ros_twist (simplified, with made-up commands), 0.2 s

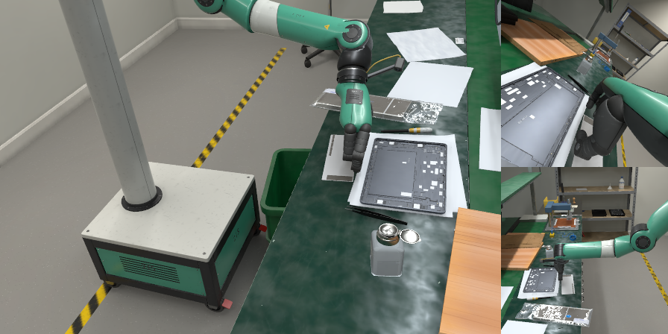R 721 -283 29, 1 -14 -99, 10 -99 14, 35, tips 23 20 139, 23 96 141, 8 55 93. Camera 848 -1135 633, -34 75 -57, 94 34 -11

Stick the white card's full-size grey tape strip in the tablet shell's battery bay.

twist: {linear: {x: 0.005, y: 0.007, z: -0.042}, angular: {x: 0.00, y: 0.00, z: 0.00}}
gripper: {position: 0.036}
thumb: {thumb_x: 0.000, thumb_y: 0.000, thumb_z: 0.000}
index: {index_x: 0.000, index_y: 0.000, index_z: 0.000}
middle: {middle_x: 0.000, middle_y: 0.000, middle_z: 0.000}
